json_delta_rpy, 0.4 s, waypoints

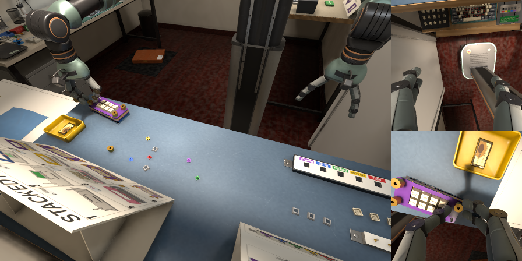R 399 -474 55, 0 0 -100, 30 -95 0, 20, tips 0 -19 146, 12 18 146, -12 18 146. L 173 263 62, -1 -1 -100, -13 -99 1, 126, tips 0 75 145, 12 -74 147, -12 -74 147. Base. Camera 749 74 471, -61 -27 -75, -37 93 -3

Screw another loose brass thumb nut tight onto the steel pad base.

{"right": {"position": {"x": -2.4, "y": -2.0, "z": 0.0}, "rotation": {"roll": 0.1, "pitch": 0.0, "yaw": 53.4}, "thumb": {"thumb_x": 0.0, "thumb_y": 0.2, "thumb_z": 0.1}, "index": {"index_x": 0.0, "index_y": 0.4, "index_z": -0.1}, "middle": {"middle_x": 0.0, "middle_y": -0.1, "middle_z": 0.0}}, "left": {"position": {"x": -0.1, "y": -0.1, "z": 0.1}}, "base": {"forward": 0.0, "left": 0.1, "turn_left": 0.0}}
